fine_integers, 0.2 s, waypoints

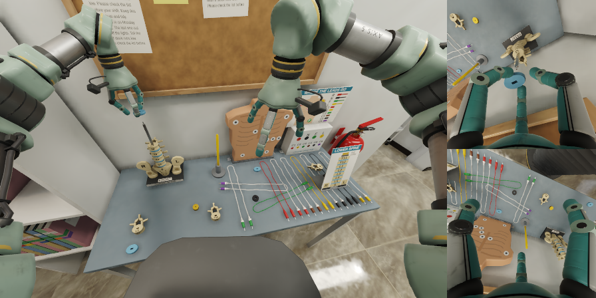R 432 -133 1220, 0 0 -100, 0 100 0, 142, tips 0 -82 147, 71 41 147, -71 41 147. L 613 322 1190, 0 1 -100, -18 98 1, 33, tips 0 24 146, 21 -12 146, -22 -12 147. Base. Camera 109 0 1470, 72 -1 -69, -2 -100 0
43179,-13262,122002,7,-31398,18,14210,0,-8185,14667,7072,4082,14673,-7071,4081,14674,61254,32197,118996,-2855,31260,85,3333,0,2426,14641,2126,-1221,14641,-2212,-1211,14672,0,0,0

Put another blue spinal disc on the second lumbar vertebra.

43234,-13312,121972,4,-31393,12,14210,0,-8180,14669,7068,4080,14675,-7068,4079,14675,61276,32161,118865,-2862,31260,82,1840,0,2435,14640,1695,-1161,14497,-1796,-1174,14516,-4,22,3
